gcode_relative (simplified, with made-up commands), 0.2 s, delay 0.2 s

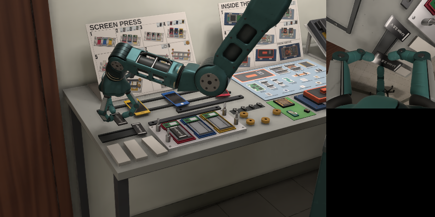R 562 6 926, 1 0 -100, -80 60 -1, 35, tips 0 -24 135, 24 14 136, -22 13 137. Base. Camera -89 1045 1596, 38 -80 -46, -90 -43 1

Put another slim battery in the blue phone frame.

G91 G1 X-37.9 Y-26.0 Z3.7 A-0.1 B0.0 C0.3 S19.8
